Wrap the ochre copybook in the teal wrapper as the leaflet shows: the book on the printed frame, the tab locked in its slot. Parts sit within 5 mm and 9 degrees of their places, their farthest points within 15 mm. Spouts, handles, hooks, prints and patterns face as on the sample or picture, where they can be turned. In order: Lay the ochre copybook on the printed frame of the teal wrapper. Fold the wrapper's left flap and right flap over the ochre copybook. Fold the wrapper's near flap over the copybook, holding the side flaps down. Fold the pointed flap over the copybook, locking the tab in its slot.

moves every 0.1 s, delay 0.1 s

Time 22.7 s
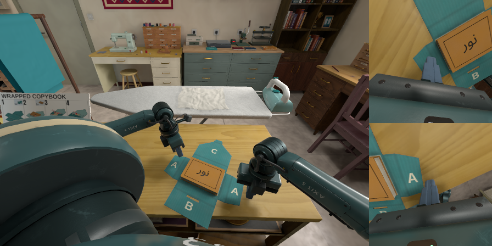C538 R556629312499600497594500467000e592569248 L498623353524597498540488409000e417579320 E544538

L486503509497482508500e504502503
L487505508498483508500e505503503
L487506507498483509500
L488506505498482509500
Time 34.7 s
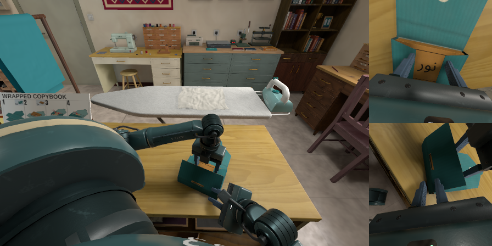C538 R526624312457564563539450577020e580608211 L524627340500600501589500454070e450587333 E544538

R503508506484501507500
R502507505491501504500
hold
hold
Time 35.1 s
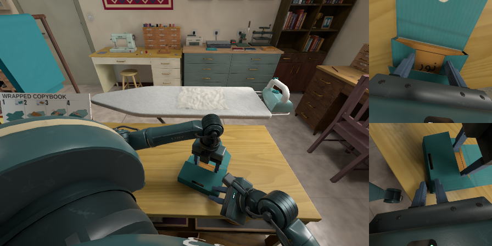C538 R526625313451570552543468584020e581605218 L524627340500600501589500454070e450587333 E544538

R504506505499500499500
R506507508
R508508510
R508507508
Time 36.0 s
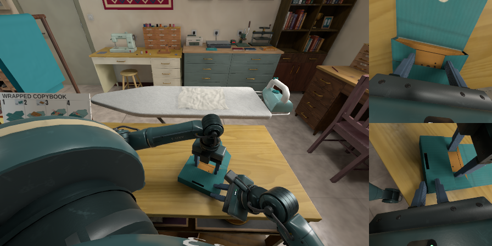C538 R528626316450570552543468585021e582605220 L524627340500600501589500454070e450587333 E544538

R501511501 L500491500
R501512501 L502486503500502500500e501490507
L506488511500508500500e505484512
R501512500 L509492518500515500500
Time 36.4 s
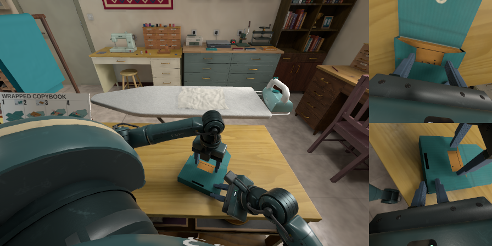C538 R528626316450569553543467584021e581605219 L524623341500600502588501452070e450585334 E544538

L511494522499518500500
L512495522499519500460
L511497522500519500460
L510500521500519501460
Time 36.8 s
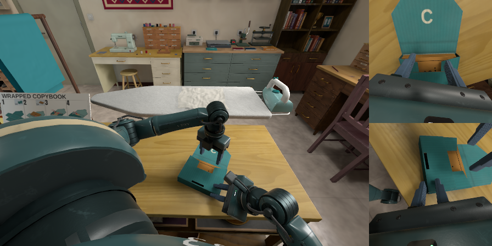C538 R528626315450569553543467584022e581605219 L528620349500600501573500432062e454580338 E544538

L510502521500519501460
L510504520500519500460
L510505520500519500460
L509506520500519500500
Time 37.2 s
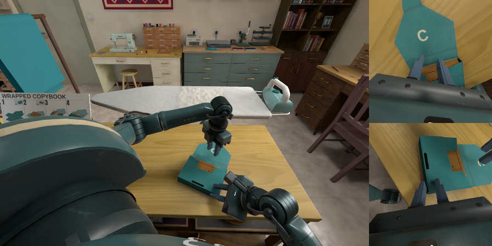C538 R528626315450569553543466584022e581605219 L532621357499600501552501414026e459578340 E544538

L510505520500519500500
L510505520500519500500
L510505520500519501500
L510506520500519501500
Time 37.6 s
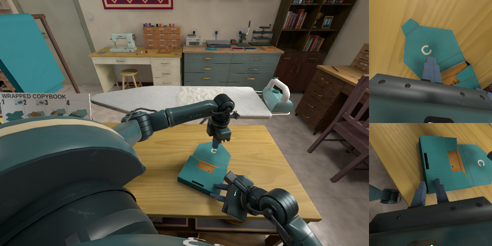C538 R528626315450569553543466584022e581605219 L536622366499600501527501404000e465576342 E544538

L509506520500519500500
L509505520500519500500
L509505520500519500500
L510505520500519500500
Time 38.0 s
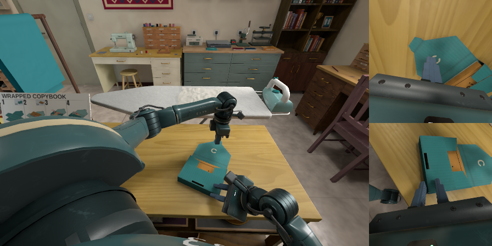C538 R528626315450569553543466584022e581605219 L540624374498600501499501400000e472573342 E544538

L510506520500519500500
L510505520500519501500
L510506520500520501500
L510506520500520500500
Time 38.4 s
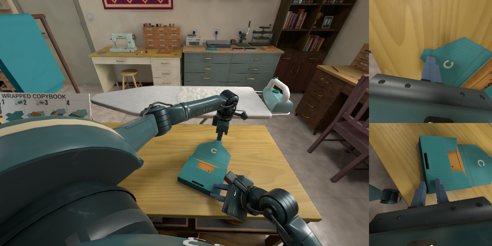C538 R528626315450569553543466584022e581605219 L544626382497600501472500404000e480570342 E544538

L510506520500519500500
L509507519500518500500
L506511512500511500500
L502516505500504500500
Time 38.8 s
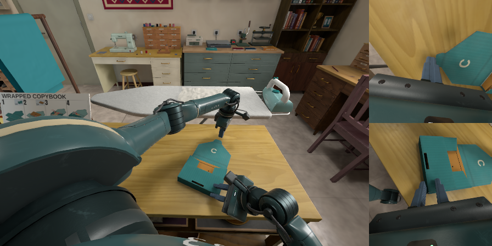C538 R527626315450569553543466584022e581605219 L548628389497600502448500414000e491566341 E544538

L500516502
L500514501
L500509501
hold
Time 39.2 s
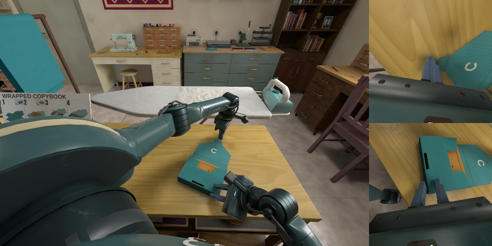C538 R528626316451569553543466584022e581605219 L548632390498600502447500415000e495567339 E544538

L500508500500500501500
hold
hold
L496504498499499500500
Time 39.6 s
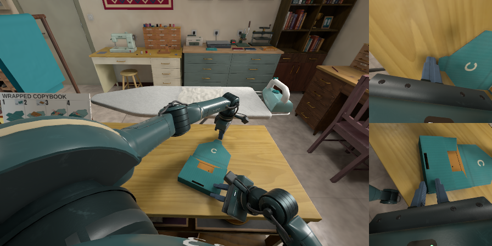C538 R528626316451569553543466584022e581605219 L548632390497600502447501415000e495567339 E544538

L492500495500498500500
L491499495
R502512500 L495499497501499498500
R502512501 L499499498501500492500
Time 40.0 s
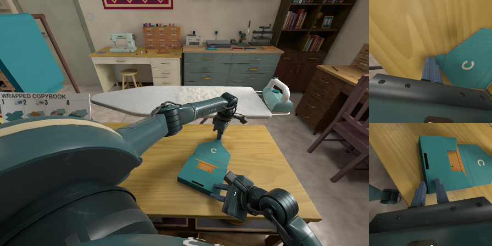C538 R528626315450569553543466584022e581605219 L546631388498600503449502414000e489569340 E544538

L499499498500500486500
R503512502 L499498498500501483500
R503512503 L498498497501501482500
L498497496500500482500e460513497
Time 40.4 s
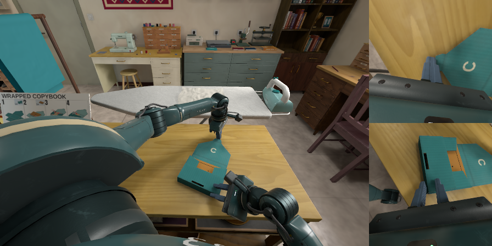C538 R528626316450569553543467584021e581605219 L546630388518598506450514415000e476572342 E544538

R503512504 L497498495497498482500
R503512503 L497499495495494483500
L497500497494491486500
L498501498495494492500
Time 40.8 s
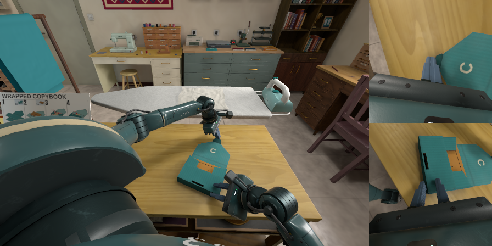C538 R528626316450569552543467584023e581605220 L545629387542591506460524412000e461576341 E544538

hold
hold
hold
R503512501 L500501499494499500500
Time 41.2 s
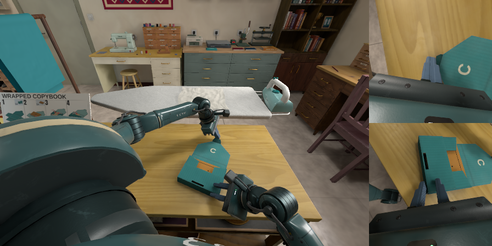C538 R528626316450569552543467584023e581605220 L544628387546589505464524410000e458577340 E544538

R502512500 L500499498491499501500
L499499496490499507500
L498499493492499513500
L497501492494501517500
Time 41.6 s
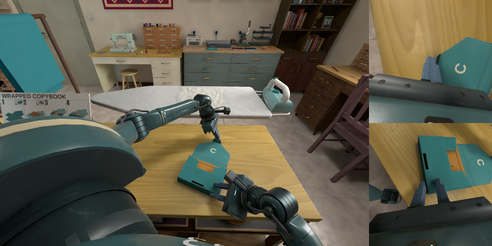C538 R528626316450569553543467584023e581605219 L544628386540591496464511407000e461576341 E544538

L496502492496503517500
R502512499 L497504493500504516500
L498505494504504514500
L498506495505504513500
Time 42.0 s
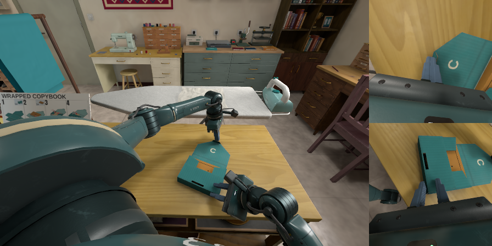C538 R528626316450569553543467584023e581605219 L542628382517598493460500408000e471573343 E544538

L499507496505503511500
L499508497504502509500
L500507499503501507500
L500506500
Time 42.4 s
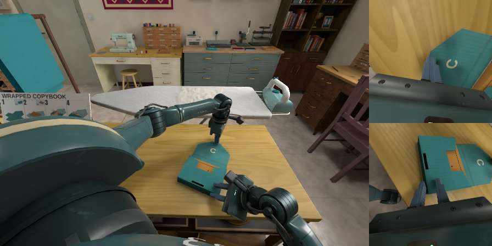C538 R528626316450569553543467584023e581605219 L542630381502600499456500410000e476572342 E544538

hold
hold
L501501501500500500500
L503495505500502500500
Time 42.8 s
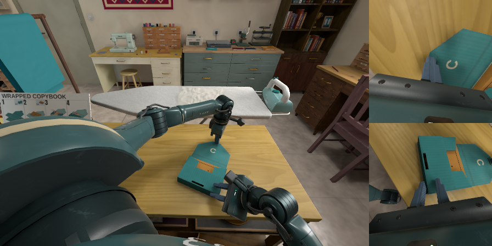C538 R528626316450569553543466584023e581605219 L542631381500600500456500410000e477572342 E544538

L506489510500504500500
L507493512501506501500
L506502511502506503500
L504510507501504503500
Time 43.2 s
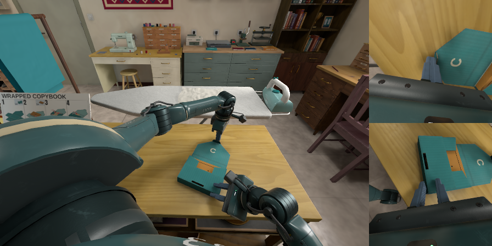C538 R528626316450569553543466584023e581605219 L544628384499600501451500413000e481570342 E544538

L502513503
L500510500
hold
hold
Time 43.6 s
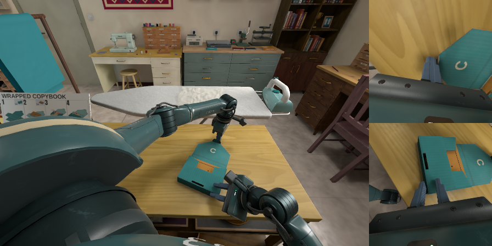C538 R528626316450569553543467584023e581605219 L544632385497600502449500414000e485570341 E544538

L500501501
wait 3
L500502501
hold
hold
L497502500500499500500
L494502498500498500500
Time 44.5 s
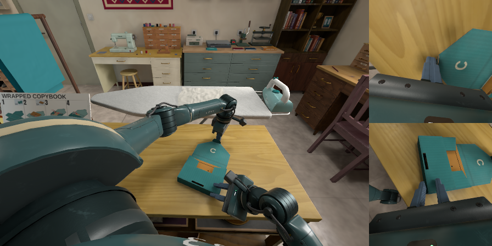C538 R528626316450569553543466584023e581605219 L544632385497600502449500414000e485570341 E544538

L493502497
L496502497499500499500
L499501497496500494500
L499500497492500488500
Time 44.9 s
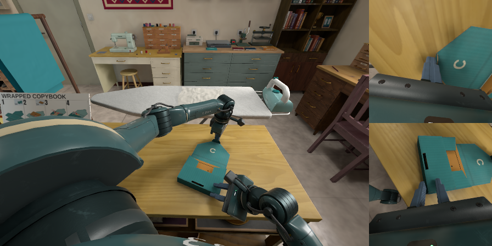C538 R528626316450569553543467584023e581605219 L542632384499600502450501413000e481571342 E544538

L500499498490500485500
L500498498489500484500
L501499497489500483500
L500499498489500483500
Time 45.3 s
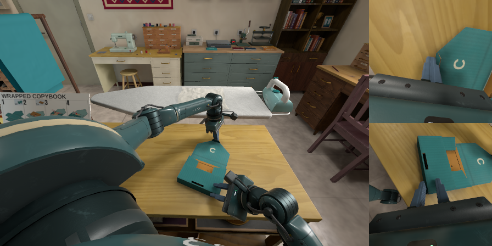C538 R528626316450569553543467584023e581605219 L542631384521597489451501413000e474572342 E544538

L500499498489500483500
L500500498490498483500
L500500498492493485500
L499499498494489489500
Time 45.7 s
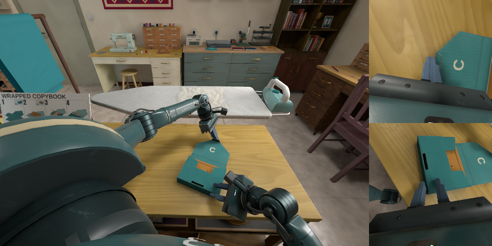C538 R528626316450569553543467584023e581605219 L542631384544587478453501412000e468575341 E544538

L499495498496490493500
L498490497498494497500
L498484495
L498479494499499501500
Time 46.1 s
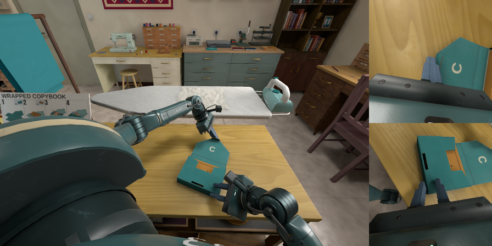C538 R528626316450569553543467584023e581605219 L542627383554582480464501407000e460578340 E544538

L497474490497500501500
L495470487495500502500e490494502
L493469482494501503500
L491470479493501503500
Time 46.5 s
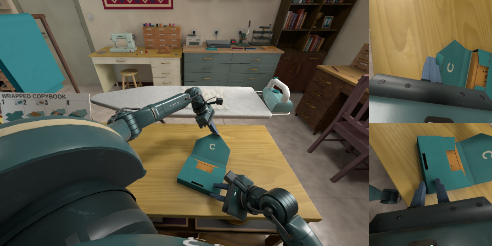C538 R528626316450569553543466584023e581605219 L540616379552582478465497406000e455575341 E544538

L491474477492501503500
L491479478491502503514
L491484479490503504500
L491489480490502504528
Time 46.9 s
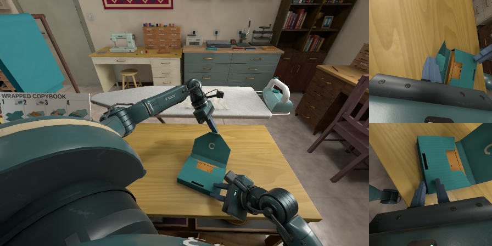C538 R528626316450569553543466584023e581605219 L536605370548581467463485408001e451572342 E544538

L491495480491502504500
L492500481491503503526
L492505482490503503500
L492508483490502503522
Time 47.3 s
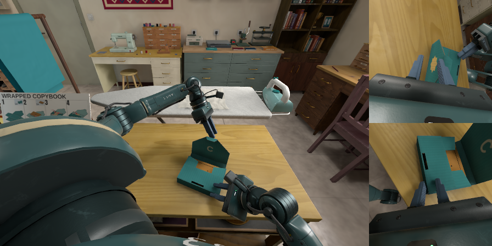C538 R528626316450569553543466584023e581605219 L532603361542579455461471412037e449571342 E544538

L492511484491501504500
L493514485491501504520
L494517486492500504500
L495518488493500503519
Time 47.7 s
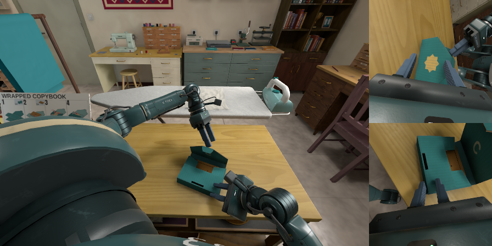C538 R528626316450569553543466584023e581605219 L529608354538574445462458418067e447573340 E544538

L495520490493500503500
L496521492493500503519
L497520494494500503500
L498518496496500502519
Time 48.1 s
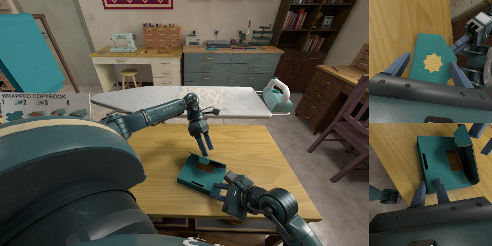C538 R528626316450569553543466584023e581605219 L527616350535570438464448422095e448576339 E544538

L498515497497500502500
L498512495496500502500
L498508494494501503500
L497505494492500504500
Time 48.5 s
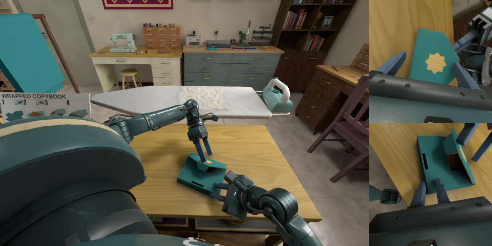C538 R528626316450569553543466584023e581605219 L526621348533567433466443426109e449579338 E544538

L497501495494500503500
L496500493497500502495
L497499492500500500500
L498497494504500498500
